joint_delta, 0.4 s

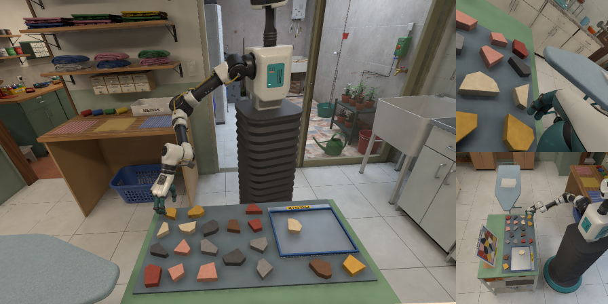R joints -24 59 92 24 -42 60, 349 -589 62, 0 0 -100, 80 -60 0, 60, tips 15 9 125, 24 84 125, 7 84 125, -10 40 66, -21 39 59. Torso joints 454. Base. Camera 1044 -463 674, -85 17 -49, 23 97 -6

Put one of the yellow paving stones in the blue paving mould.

R505495499500497494501t500500500i500500500m500499500r500500500l499500499 B500500500
